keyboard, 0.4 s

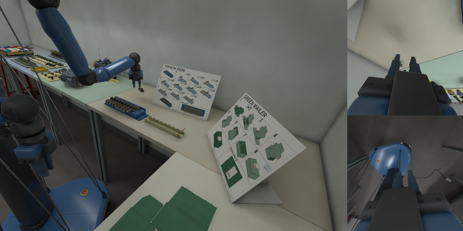R -374 459 390, 0 100 0, 10 0 -99, 18. L -232 448 1203, -1 94 35, -99 4 -12, 28. Base. Camera 547, 5 49 87, 100 -9 0

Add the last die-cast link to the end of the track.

L> d7 f7 w95 k1 q12 j1
